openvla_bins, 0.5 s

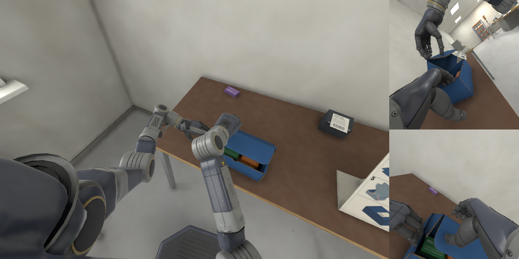R 122 -1 640, 22 28 93, 47 -87 15, 50, tips 15 14 125, 21 79 125, 4 80 125, -13 80 121, -27 82 109. L 35 59 763, 54 66 53, -77 12 63, 80, tips 15 1 124, 21 -94 125, 4 -95 125, -13 -95 121, -28 -96 107. Base. Camera 1481, 0 -62 -78

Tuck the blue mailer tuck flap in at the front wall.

130 154 163 167 147 113 133 128 128 128 128 128 128 128 128 128 128 128 128 128 128 128 128 128 128 128 128 128 174 128 128 128 128 128 128 128 129 128 128 128 128 128 128 128 128 128 128
